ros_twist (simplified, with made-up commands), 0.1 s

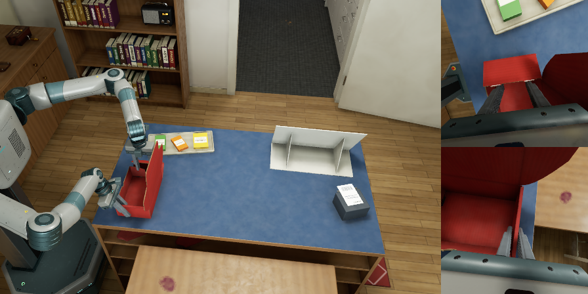R 601 -63 31, 42 1 -91, 0 -100 0, 15. L 629 162 84, 1 0 -100, 100 0 1, 59. Base. Camera 1117 -955 1429, -7 69 -72, 99 11 1

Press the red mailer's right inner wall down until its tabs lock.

right_twist: {linear: {x: 0.005, y: -0.004, z: -0.024}, angular: {x: 0.00, y: 0.00, z: 0.00}}
right_gripper: {position: 0.009}
left_twist: {linear: {x: 0.000, y: 0.000, z: 0.000}, angular: {x: 0.00, y: 0.00, z: 0.00}}
left_gripper: {position: 0.060}
cmd_vel: {linear: {x: 0.000, y: 0.000}, angular: {z: 0.00}}
